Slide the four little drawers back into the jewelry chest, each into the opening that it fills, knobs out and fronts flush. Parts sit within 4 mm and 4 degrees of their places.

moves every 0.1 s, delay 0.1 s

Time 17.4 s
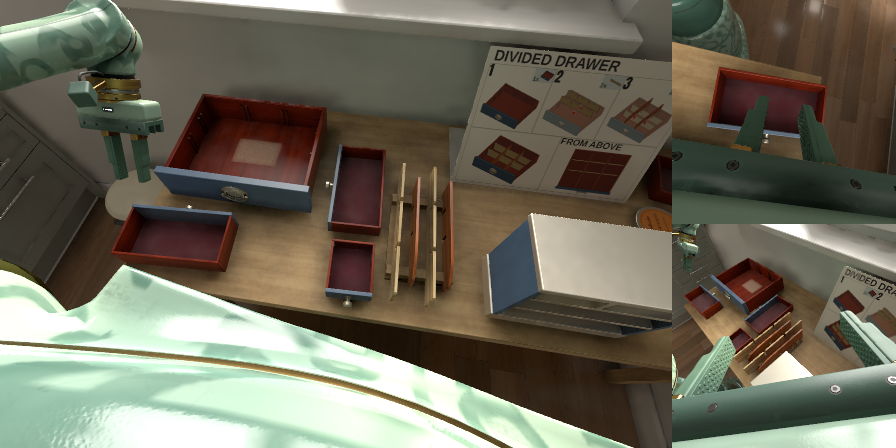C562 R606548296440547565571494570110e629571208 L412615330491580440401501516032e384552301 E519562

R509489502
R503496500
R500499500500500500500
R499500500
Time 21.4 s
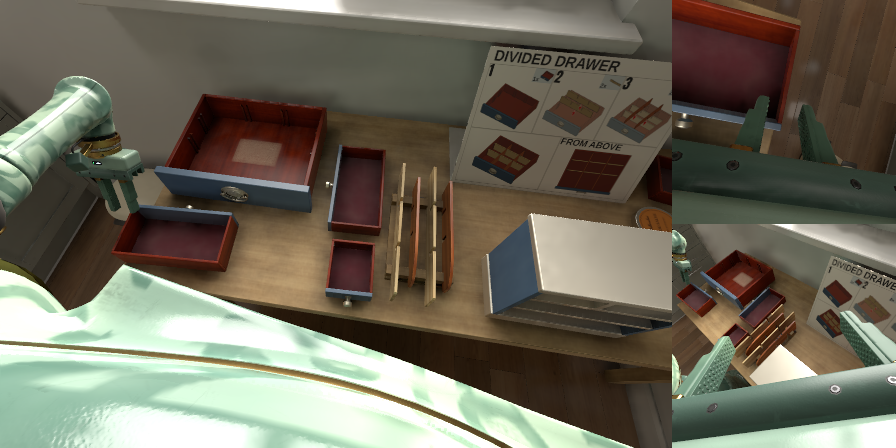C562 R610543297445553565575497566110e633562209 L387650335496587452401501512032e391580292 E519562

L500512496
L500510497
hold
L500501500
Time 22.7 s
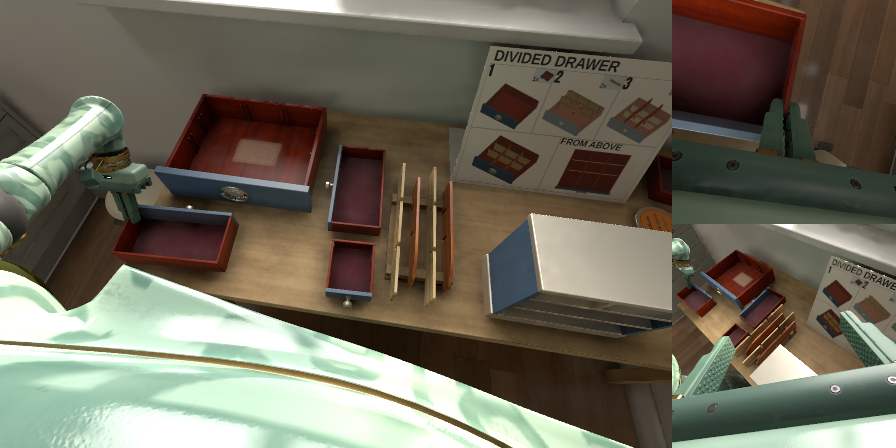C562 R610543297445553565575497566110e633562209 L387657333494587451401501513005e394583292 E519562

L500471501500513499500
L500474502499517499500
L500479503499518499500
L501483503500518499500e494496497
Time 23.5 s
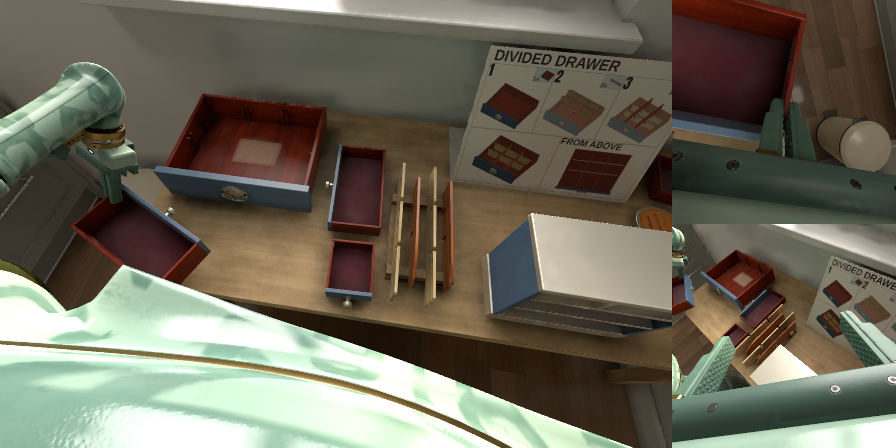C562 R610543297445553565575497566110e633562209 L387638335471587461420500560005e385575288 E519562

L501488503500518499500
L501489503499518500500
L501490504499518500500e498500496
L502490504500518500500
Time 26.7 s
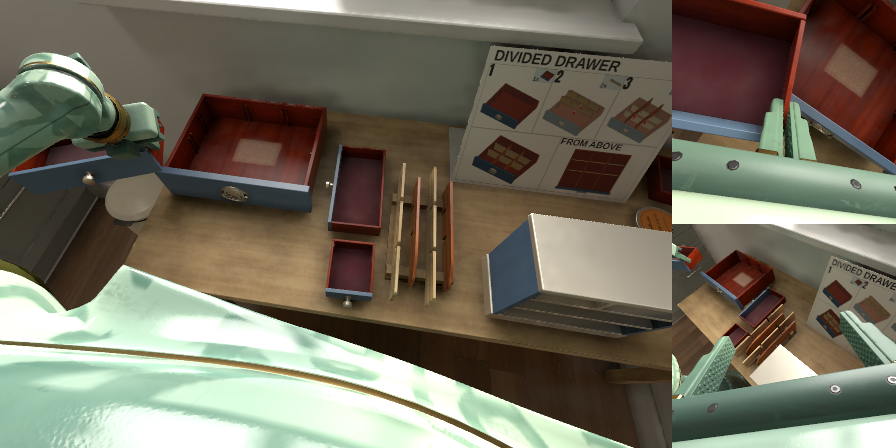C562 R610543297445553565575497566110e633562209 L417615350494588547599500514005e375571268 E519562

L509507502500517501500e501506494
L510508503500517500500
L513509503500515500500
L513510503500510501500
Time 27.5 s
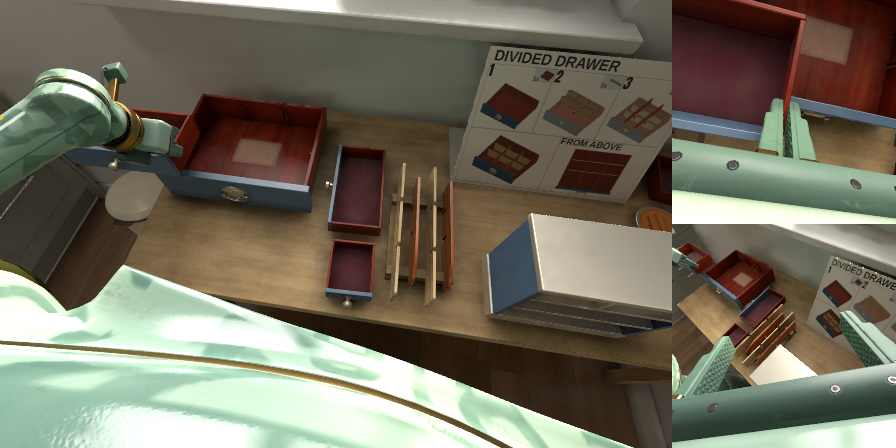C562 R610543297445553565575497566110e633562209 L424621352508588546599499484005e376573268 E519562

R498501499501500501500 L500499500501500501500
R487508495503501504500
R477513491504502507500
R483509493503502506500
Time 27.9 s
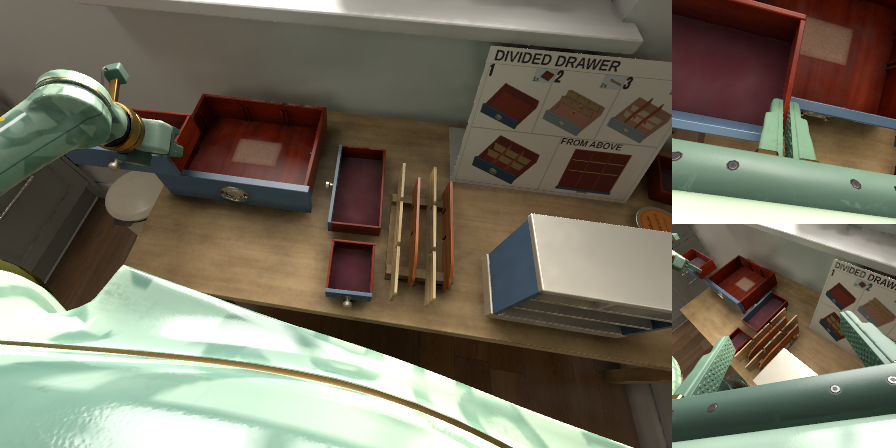C562 R606545296444549567576498565110e631566208 L424621352508588546599499484005e376573268 E519562

hold
L500499500501501501500
hold
hold
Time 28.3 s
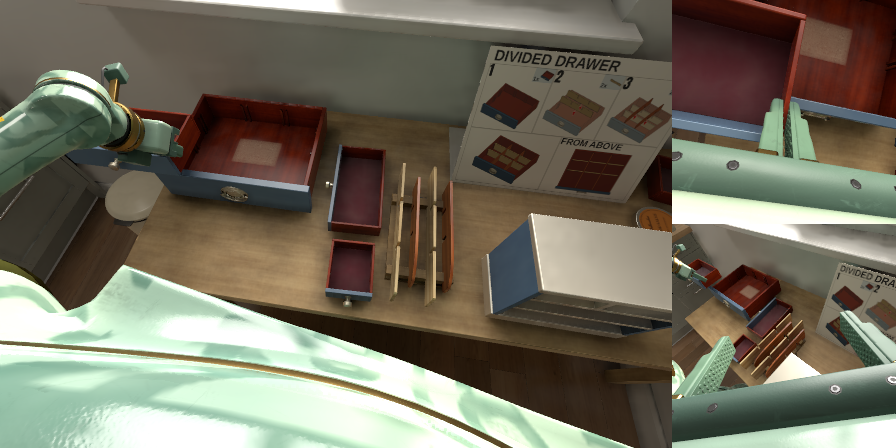C562 R603547295443545568577500564110e628573207 L424621352508588547598500483005e376573268 E519562

hold
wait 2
B499497500
B497493500
B496489500
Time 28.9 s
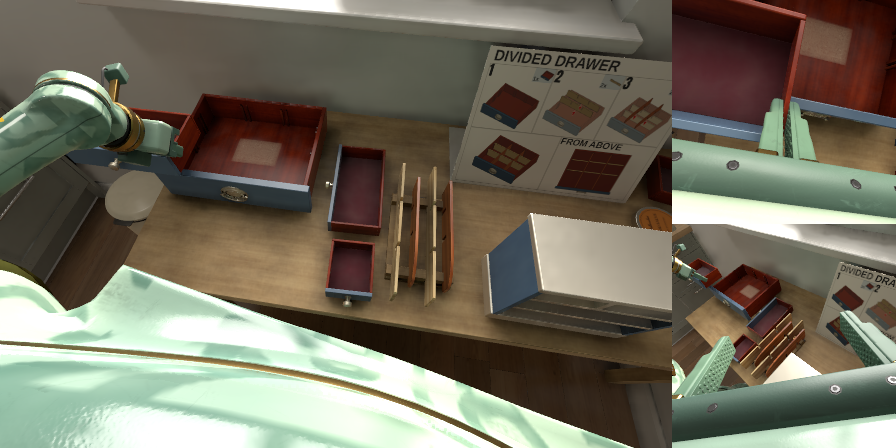C562 R603547295443546568577500564110e628573207 L424621351509588547599500483005e376573267 E519562

B494486500
R501500499 B493483500
B492480500
B490476500
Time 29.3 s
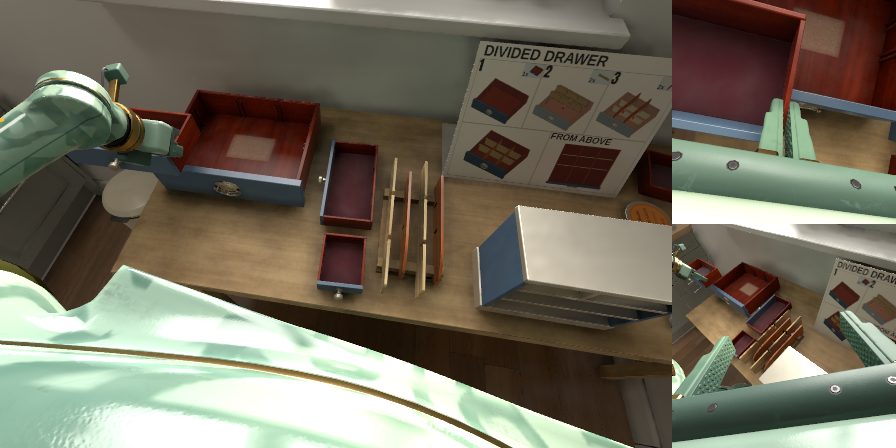C562 R603547295443545568577500564110e628573207 L424621352509588547599500483005e376573268 E519562

B489473500
B488470500
B487467500
B486465500
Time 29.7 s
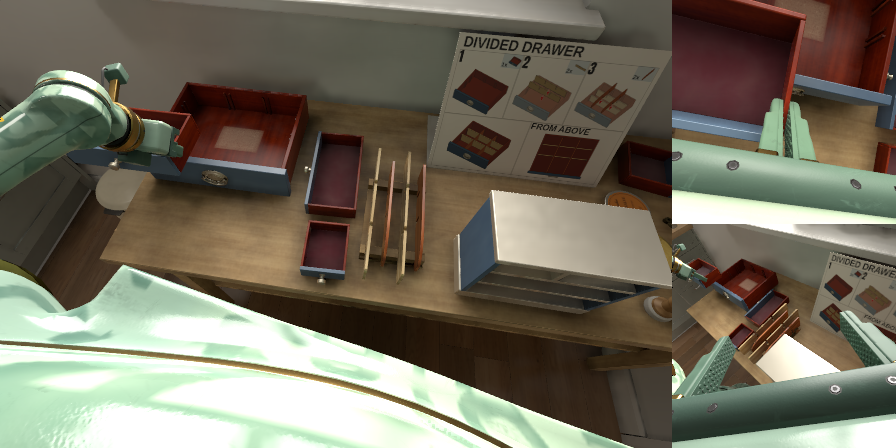C562 R603547295443545568577500564110e630573205 L424621352509588547599500483005e378573266 E519562

B485462500
B484460500
B483459500
B483457500
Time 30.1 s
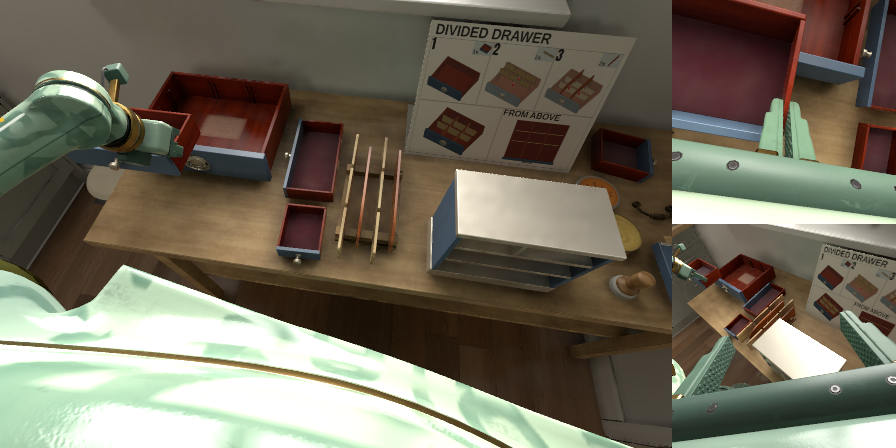C562 R603547295443545568577500564110e628573207 L424621352508588547598500483005e376573268 E519562

B483455500
B482454500
B481453500
B481453500
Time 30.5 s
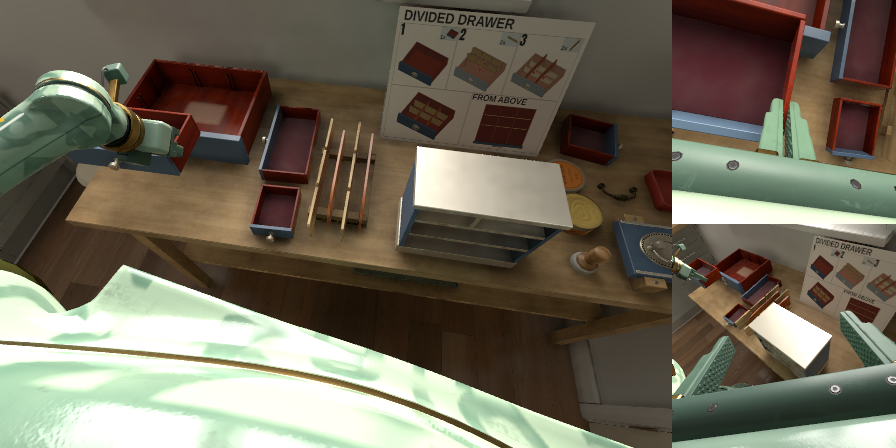C562 R603547295443545568577500564110e630573205 L424621352508588547599500483005e378573266 E519562

B481453500
B481453500
B481453500
B481453500
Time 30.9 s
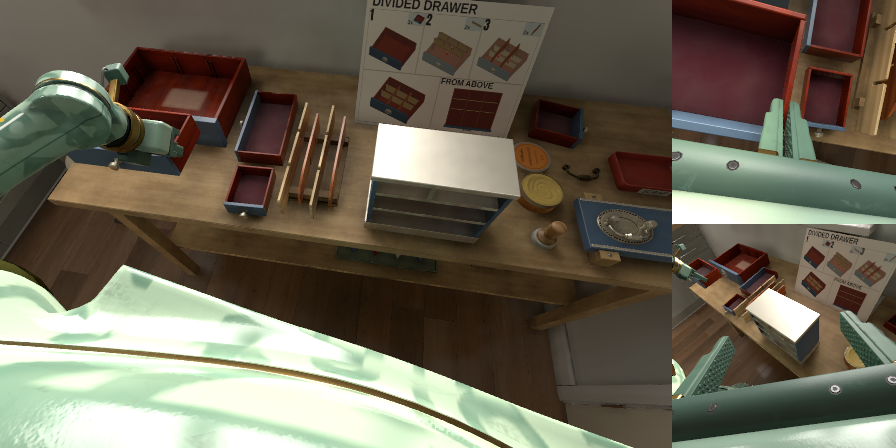C562 R603547295443545568577500564110e628573207 L424621352508588547599500483005e376573268 E519562

B482454500
B482455500
B482457500
B483458500
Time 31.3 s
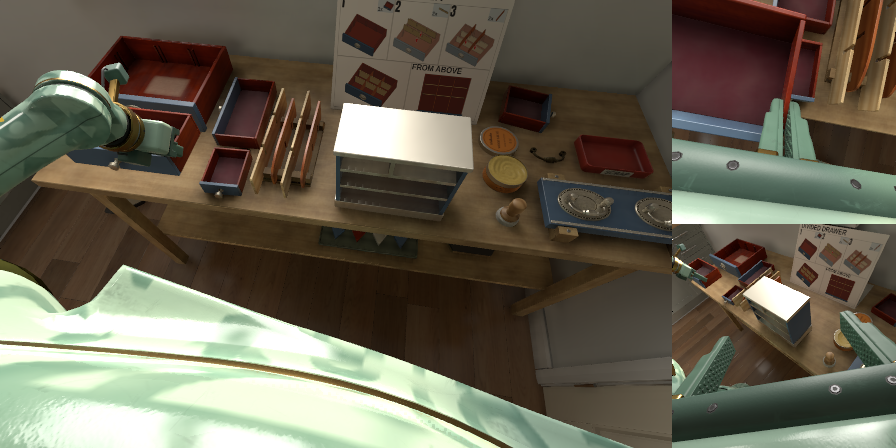C562 R603547295443545568577500564110e628573207 L424621352508588547599500483005e376573268 E519562

L499499499 B484460500
B485463500
B486464500
B487467500
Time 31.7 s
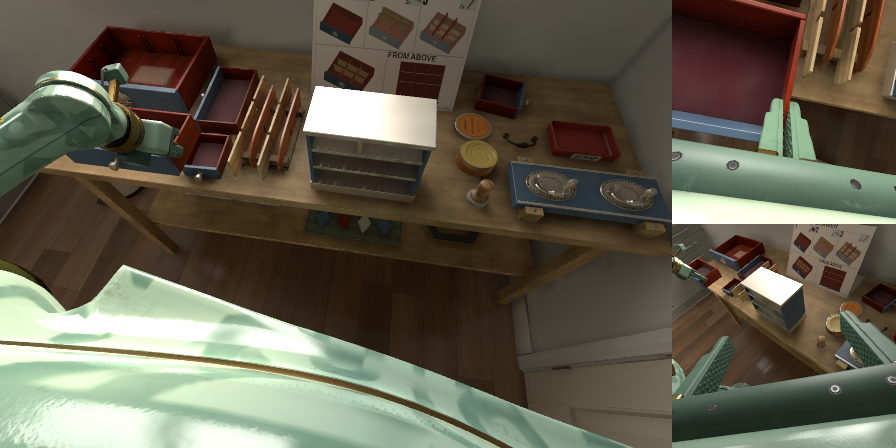C562 R603547295443545568577500564110e629573206 L424621351508588547599500483005e378573266 E519562

B488470500
B489473500
B490476500
B492479500
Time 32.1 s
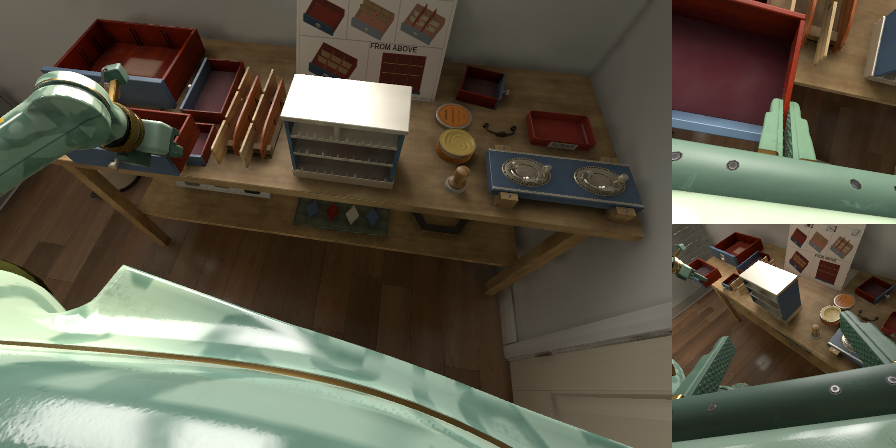C562 R603547295443545568577500564110e628573207 L424621351508588547599500483005e376573268 E519562

B493482500
B494486500
B496489500
B497493500
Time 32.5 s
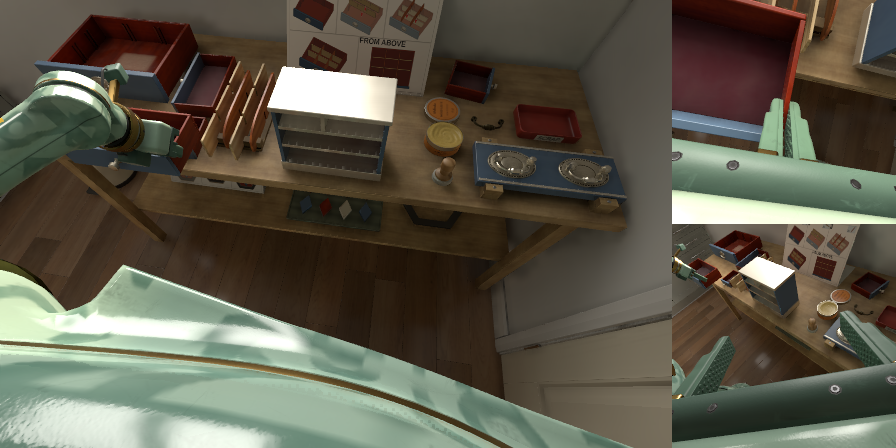C562 R603547295443545568577500564110e628573207 L424621351508588547599500483005e376573268 E519562

B499497500
hold
hold
hold
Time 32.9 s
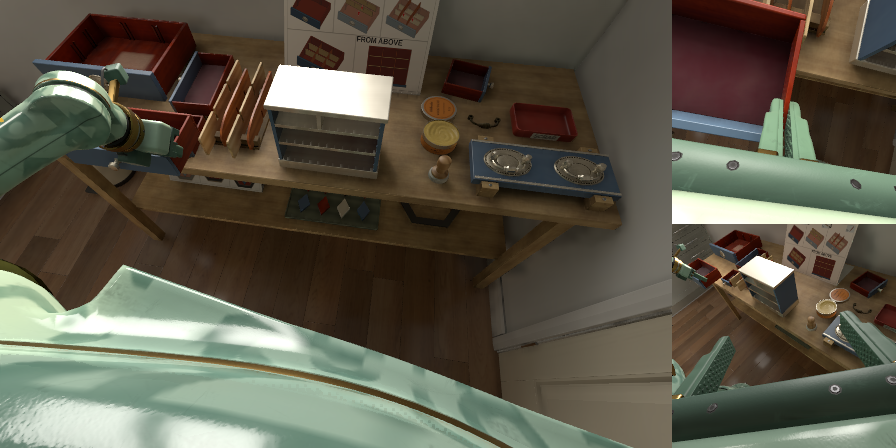C562 R603547295443545568577500564110e628573207 L424621351508588547599500483005e376573268 E519562

hold
L514503497
L529507494e509512510
L539510494e517522513
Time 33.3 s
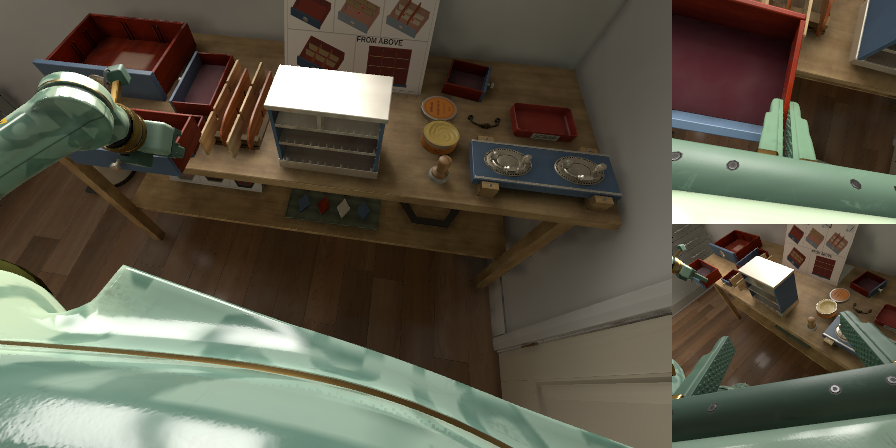C562 R603547295443545568577500564110e628573207 L428622351508588547599500483005e378576270 E519562

L544512494e524529514
L547512494e530533514
L547512495e534533513
L547512496e537531511
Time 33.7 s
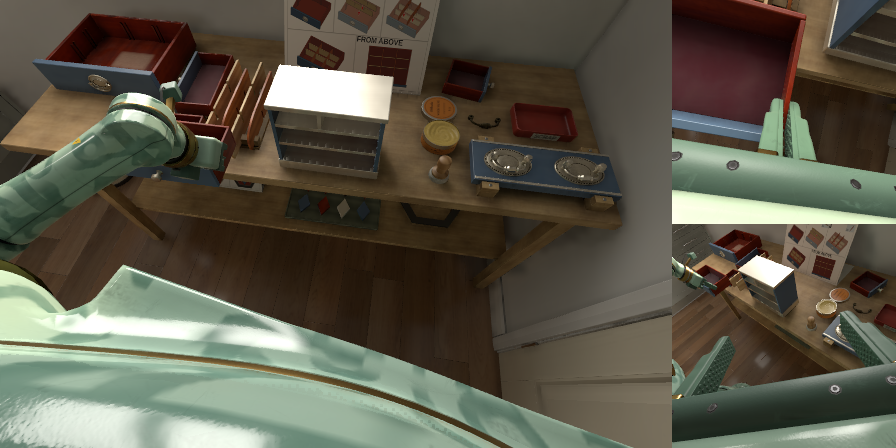C562 R603547295443546568577500564110e628573207 L448628348508588547599500483005e391590276 E519562

L547512495e539529509
L547511494500500500500e540526508
L547511493e541523506
L547510492e541520504
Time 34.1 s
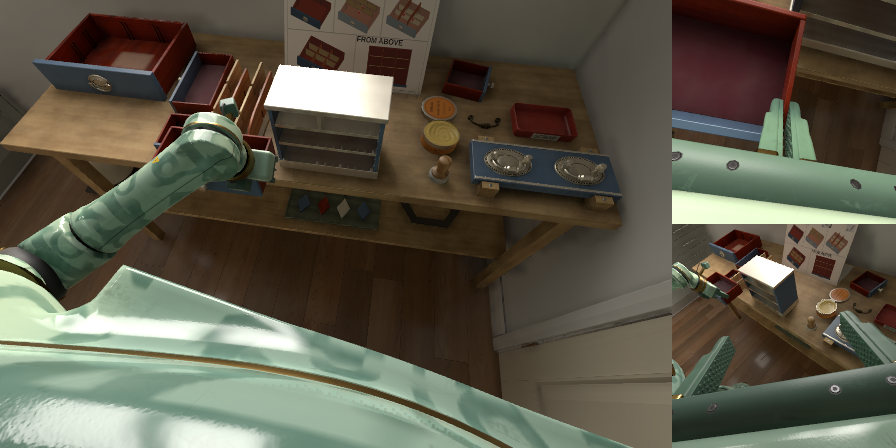C562 R603547295443545568577500564110e628573207 L469633346508588547599500483005e409602280 E519562

L546509491e541517503
L546509490500500500500
L547509489
L547509489
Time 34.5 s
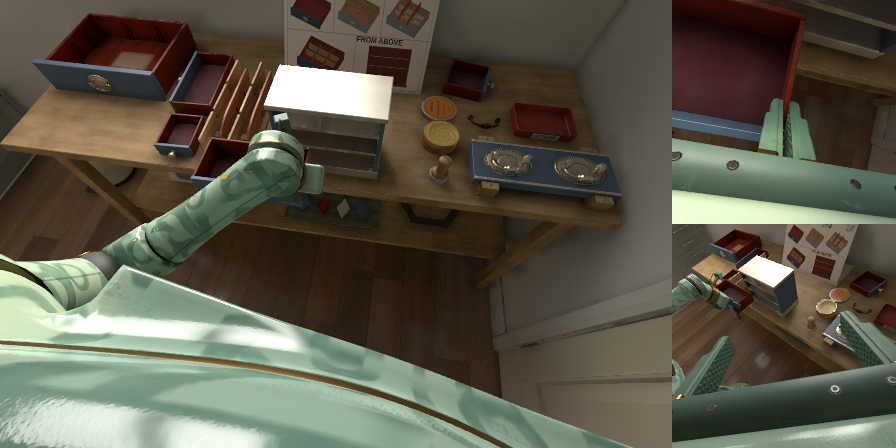C562 R603547295443545568577500564110e628573207 L487637343508588547599500483005e423607281 E519562

L546509489
L546509491
L545509494
L536509502
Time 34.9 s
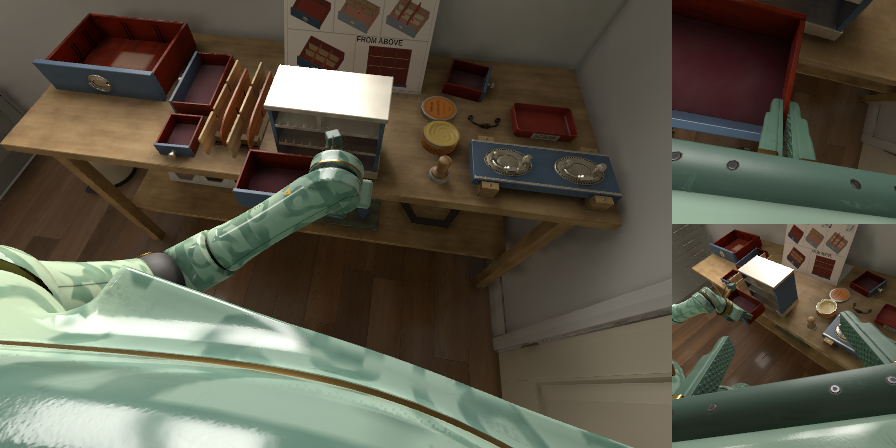C562 R603547295443545568577500564110e628573207 L508642339508588547599500484005e440610282 E519562

L524507509
L511503507
hold
L499499500
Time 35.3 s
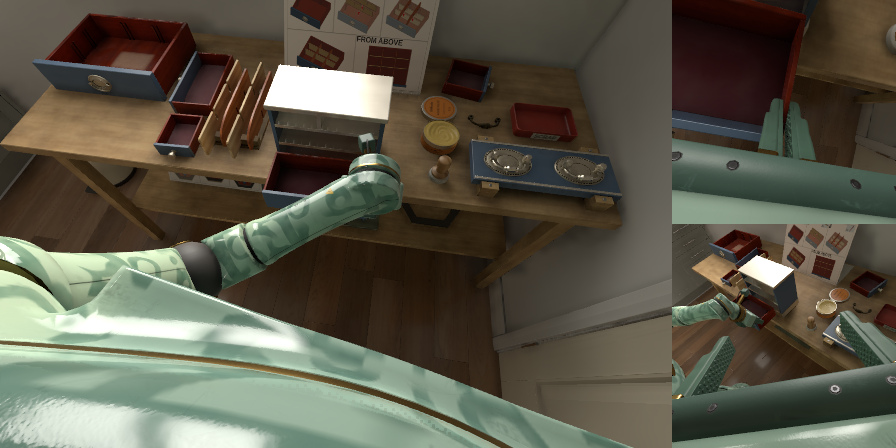C562 R603547295443545568577500564110e628573207 L519645341508588547599500483005e450608285 E519562

hold
L499500501
L497505502501504501500
L495509503502508501500
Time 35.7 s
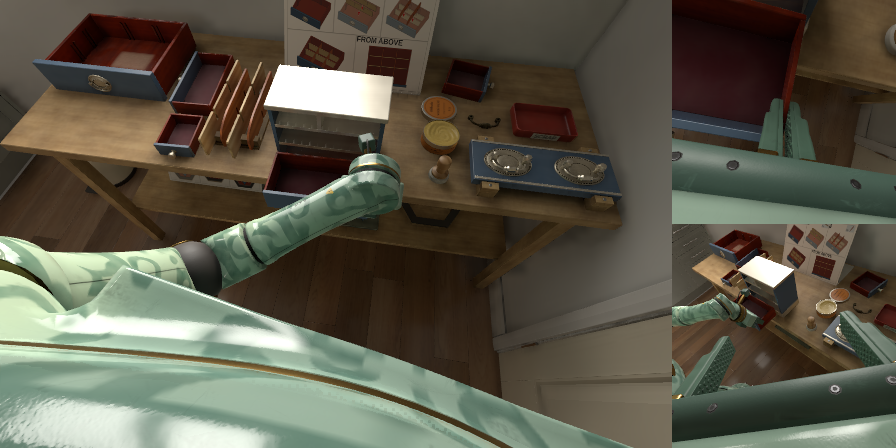C562 R603547295443545568577500564110e628573207 L519645341508588547599500483005e450608285 E519562

L496506506
L499501508
L501499507
L501499506
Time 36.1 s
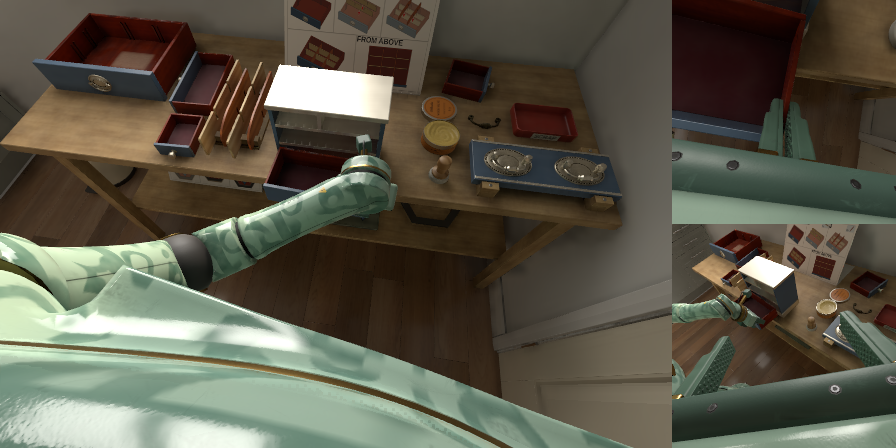C562 R603547295443545568577500564110e628573207 L519648344511587547597500476005e446607288 E519562

L498499504
L496499503
L498499504501499501500
L500499507501497501500
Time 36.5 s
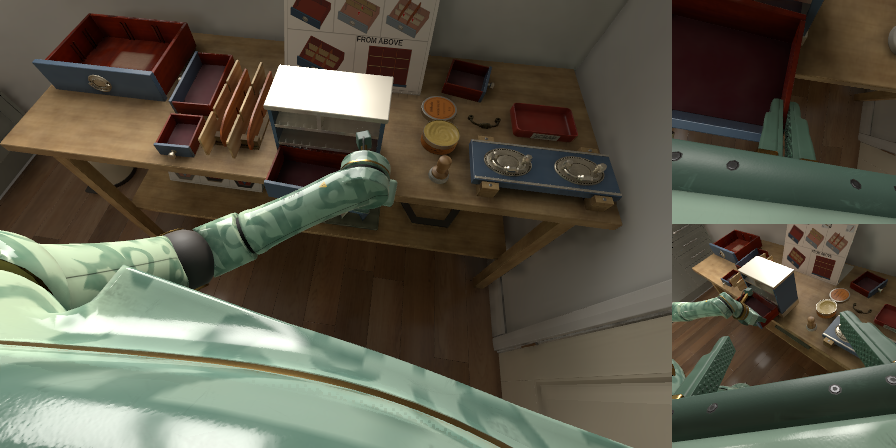C562 R603547295443545568577500564110e628573207 L518648345512587547597500476005e446607289 E519562

L502499509501496501500
L503499510501496501500
L503499509
L502499506500498501500
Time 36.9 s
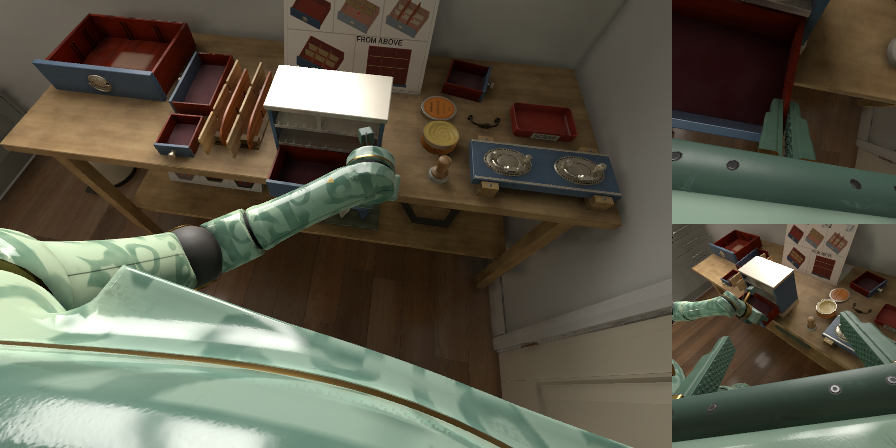C562 R603547295443545568577500564110e628573207 L520648349509587548598500481005e450606291 E519562

hold
hold
hold
hold
L500499500
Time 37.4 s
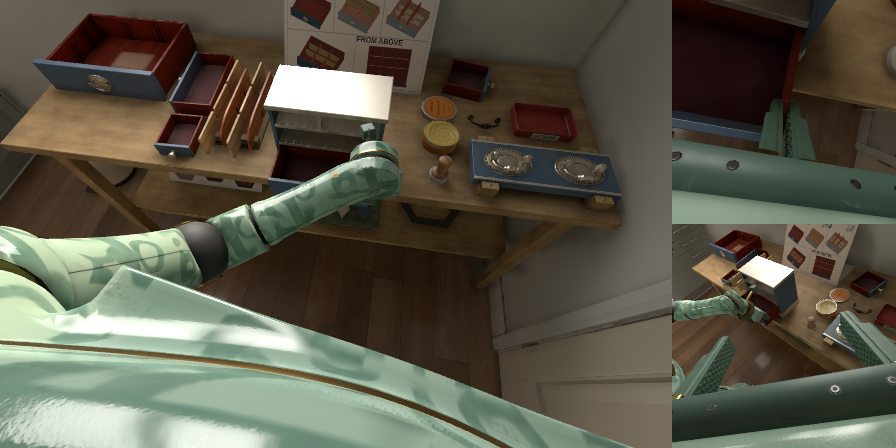C562 R603547295443545568577500564110e628573207 L521648350508587548598500482005e451605292 E519562

L500499505
L502498514
L503498520
L503499521
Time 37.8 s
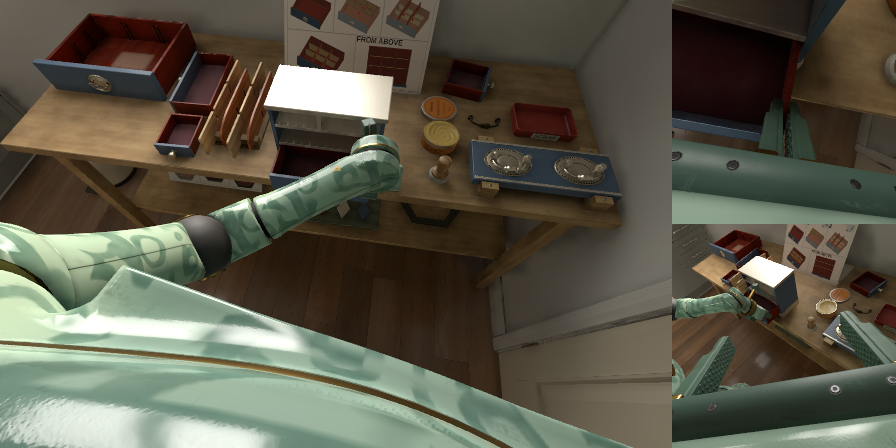C562 R603547295443545568577500564110e628573207 L521648355508588548598500482005e453604294 E519562

L503499520
L503498520
L502498517
L501498510
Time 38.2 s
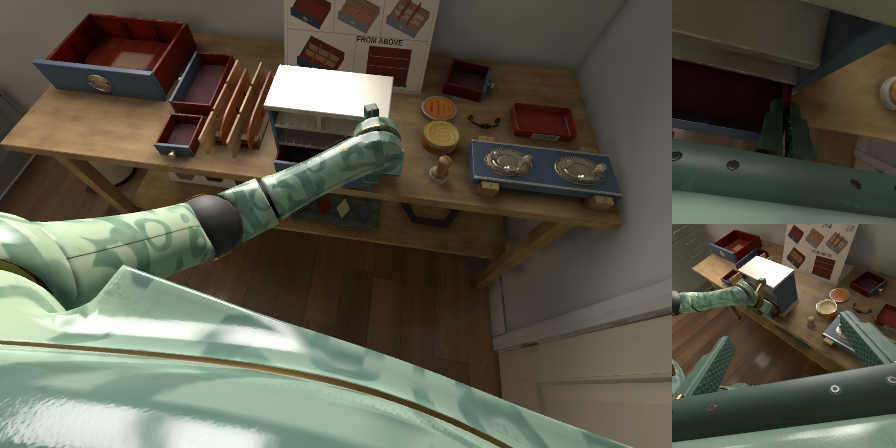C562 R603547295443545568577500564110e628573207 L523648364508588548598500482005e456599299 E519562

L501499504500500500527
L500499501
hold
hold
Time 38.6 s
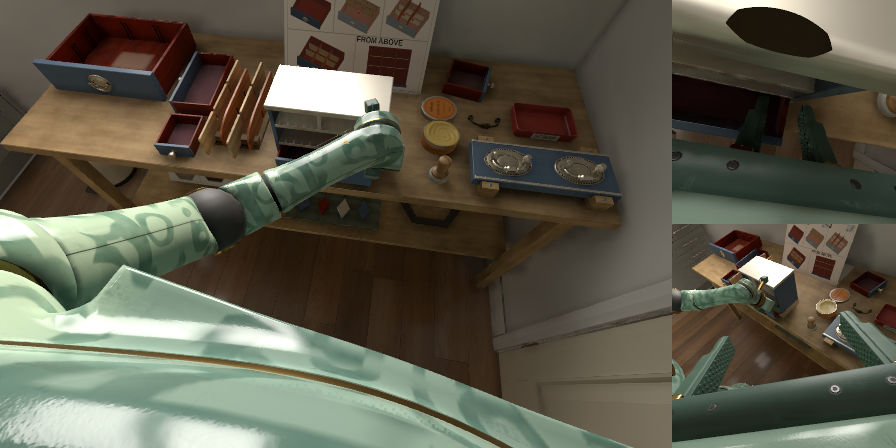C562 R603547295443545568577500564110e628573207 L523648366508588547598500482032e458598301 E519562

L498491495501500500500
L496476487
L485474484503500500500
L470488486506500499500e468516484
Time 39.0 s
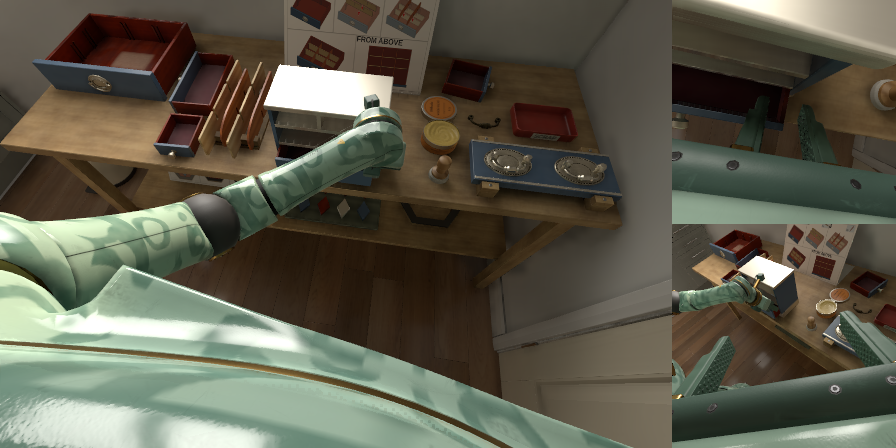C562 R603547295443545568577500564110e628573207 L522641362509587549598500482032e456599299 E519562

L461500489508500499500
L457504491509499499500
L457506491509500499500
L458507491509500499500
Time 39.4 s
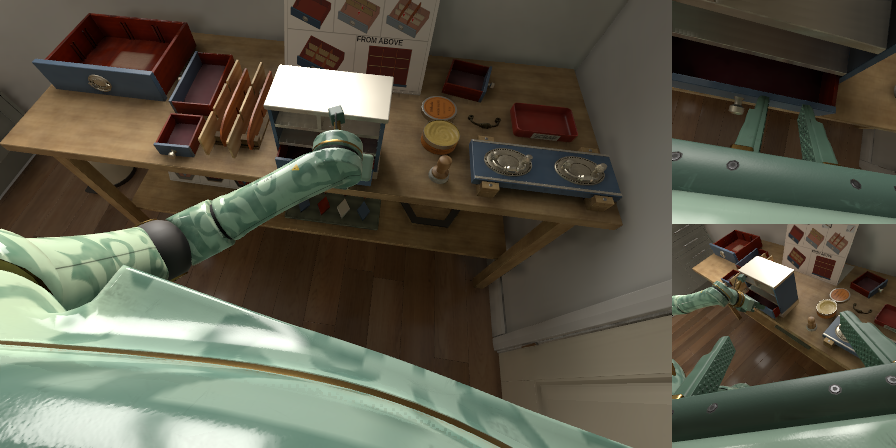C562 R603547295443545568577500564110e628573207 L505641357510580559598500482032e438605292 E519562

L466514494507500499500
L481525499504500499500
L493527502
L498518503
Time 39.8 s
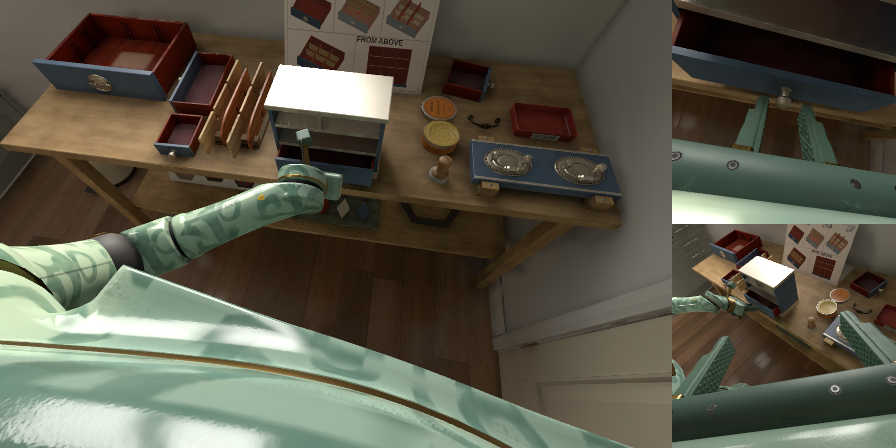C562 R603547295443545568577500564110e628573207 L493649356512575566598500482032e423605287 E519562

L500508505
L501501508
L502498511
L503498513
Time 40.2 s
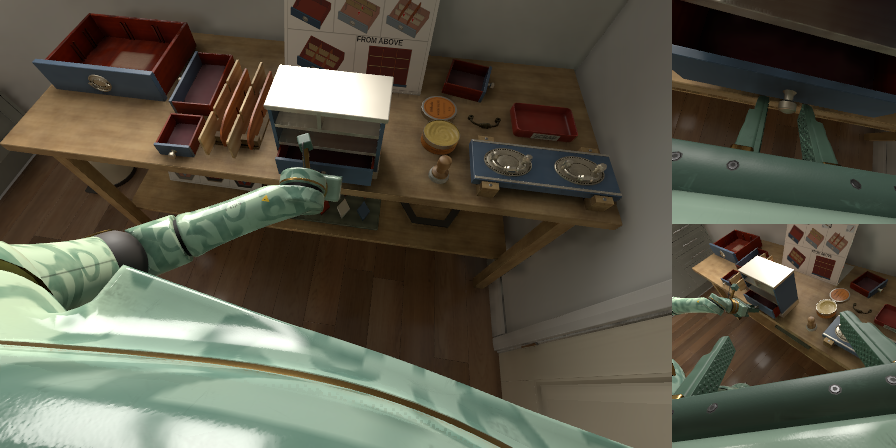C562 R603547295443545568577500564110e628573207 L494652359512575566598500482032e423604288 E519562

L503498515
L503497518
L503497519
L503498519
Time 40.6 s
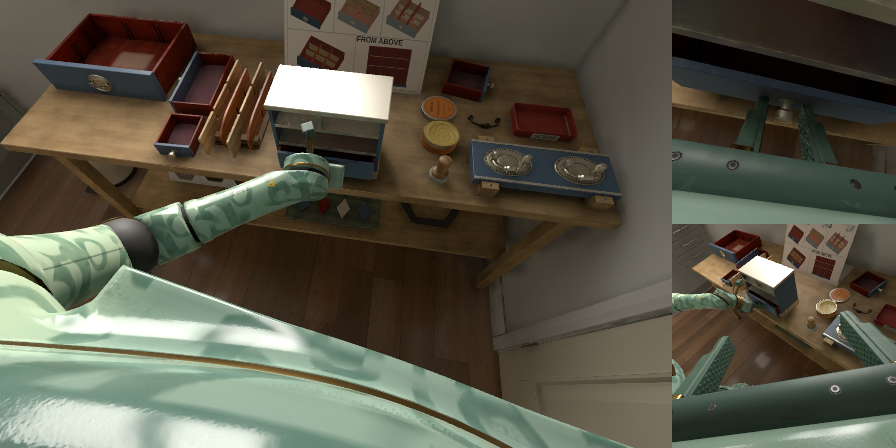C562 R603547295443545568577500564110e628573207 L495652366511575565598500482032e426603292 E519562

L503499516
L502499512
L501499508
hold
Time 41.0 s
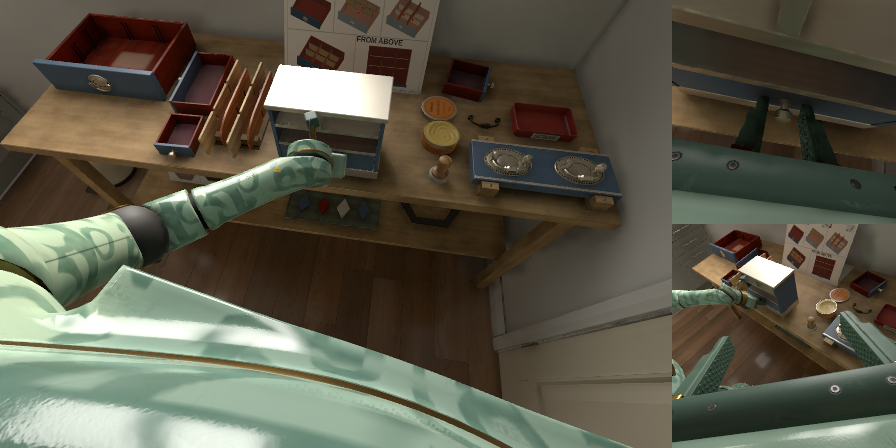C562 R603547295443545568577500564110e628573207 L496652372511575565598500482032e430601296 E519562

hold
hold
L497494490
L494488475
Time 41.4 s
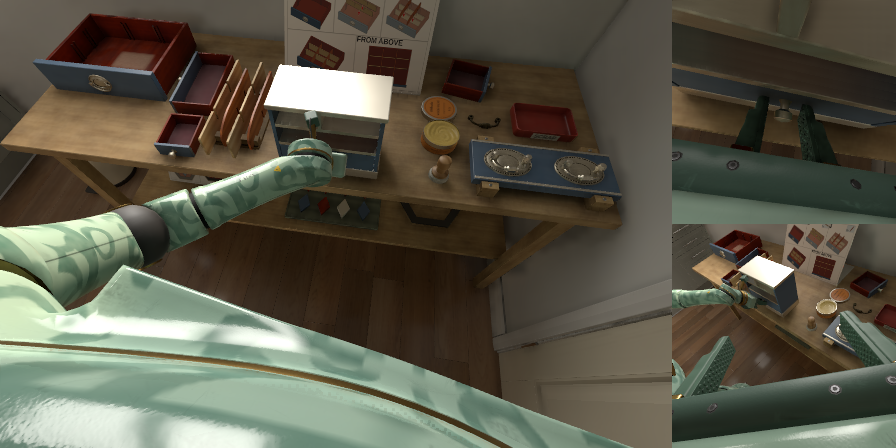C562 R603547295443545568577500564110e628573207 L496650370511575565598500482032e428601295 E519562

L493487465
L494486467
L496492479
hold
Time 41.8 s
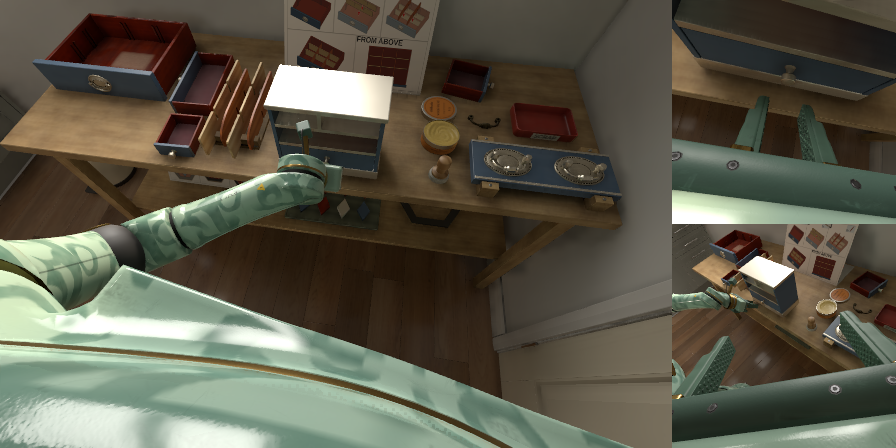C562 R603547295443545568577500564110e628573207 L493645358512574566598500482032e422604289 E519562

hold
hold
hold
hold
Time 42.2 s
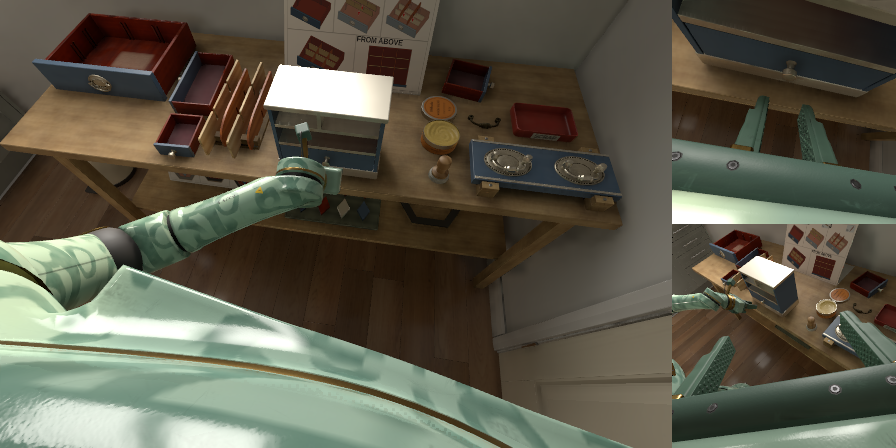C562 R603547295443545568577500564110e628573207 L493645357512575566598500482032e422604289 E519562

L500500499
hold
L500499499
L500499499
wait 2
B500502500
B499510500
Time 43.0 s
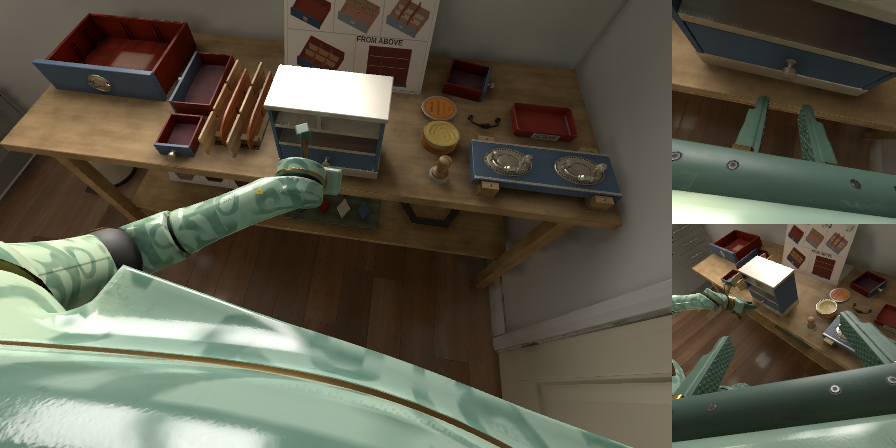C562 R603547295443545568577500564110e628573207 L493645357512575566598500482032e422604288 E519562

B498521500
B497531500
B496539500
B496546500
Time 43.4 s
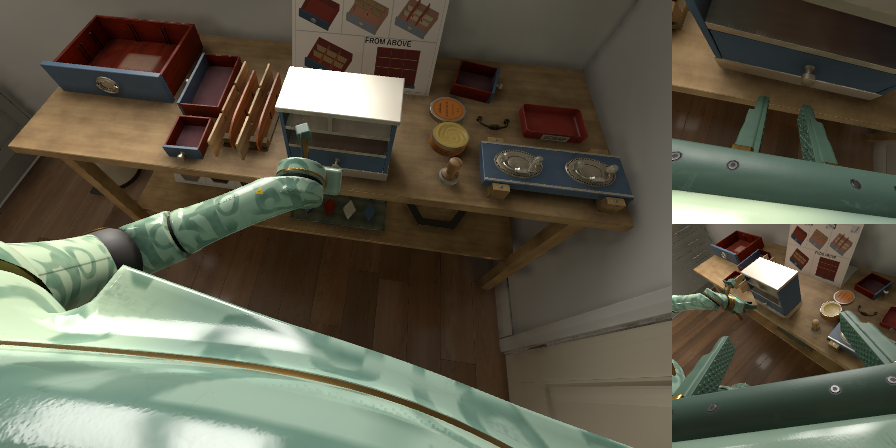C562 R603547295443545568576500564110e625573207 L493645357511575566598500482032e420604289 E519562

B496550499
B495550499
B495550500
B496546500
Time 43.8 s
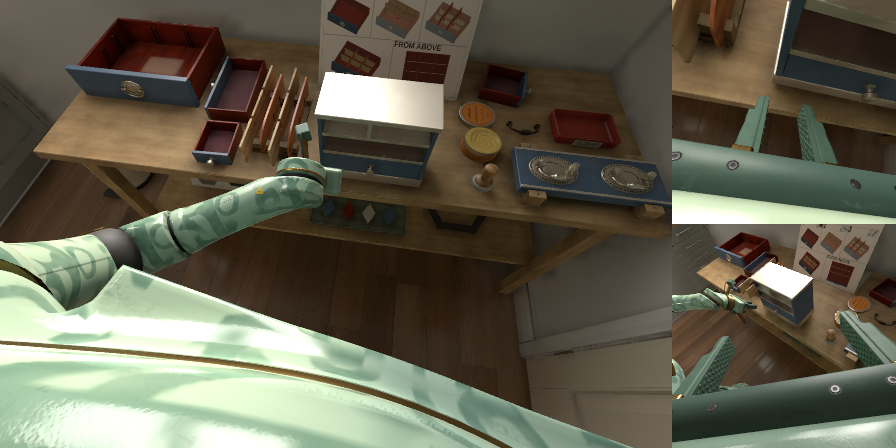C562 R603547295443545568577500564110e625573207 L493645357512575565598500482032e420604289 E519562

B497540500
B497532500
B498522500
B499511500
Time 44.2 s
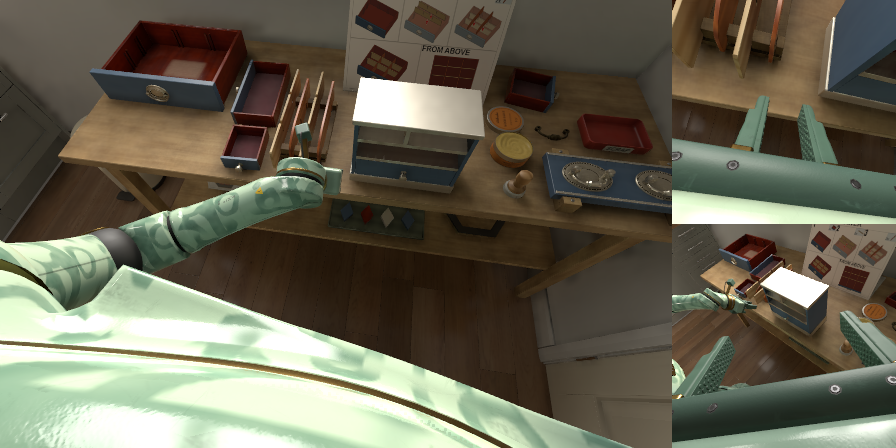C562 R603547295443546568577500564110e628573206 L494646357512575565598500482032e423604288 E519562

hold
hold
hold
hold
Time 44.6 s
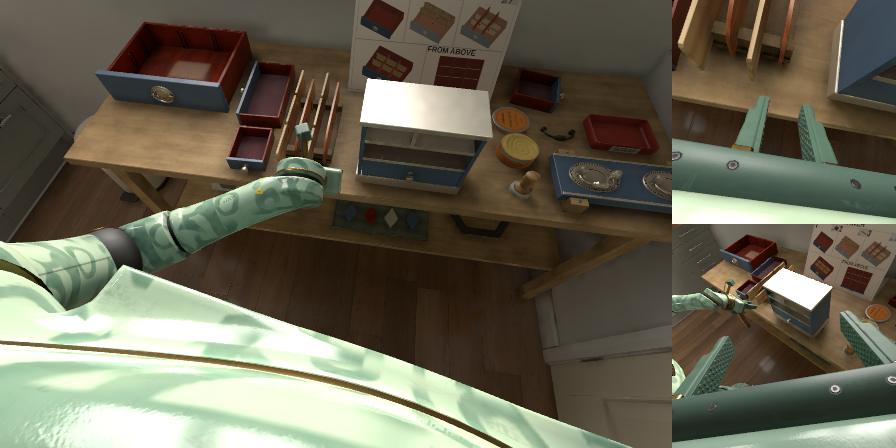C562 R603547295443545568577500564110e627573207 L493645357512575566598500482032e422604288 E519562

hold
hold
L488492505500500499500
L475484510499500499500
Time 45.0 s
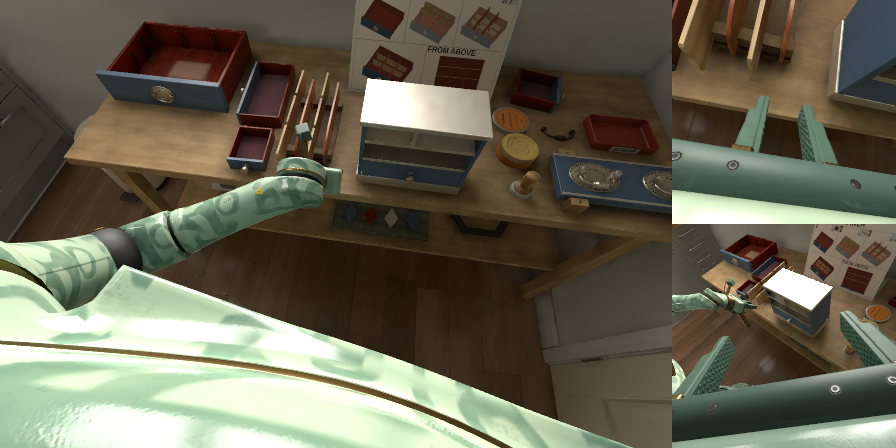C562 R603547295443545568577500564110e628573207 L493645357512575566598500482032e422604288 E519562

L466479514499500498500
L461478517499500497500
L459481519500500498500
L458484519502500498500
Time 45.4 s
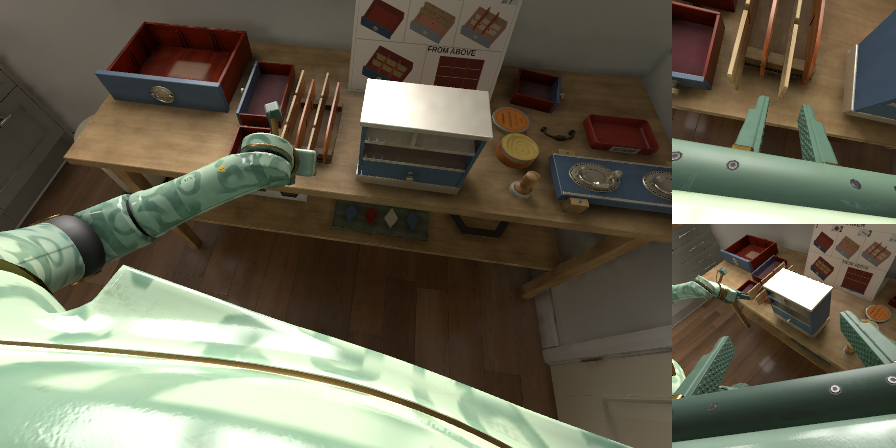C562 R603547295443545568577500564110e628573207 L479637363514575565598497482032e409597290 E519562

L455491520503499498500
L454497520503499499500
L455505520504498499500
L455511520506498500500e483490490
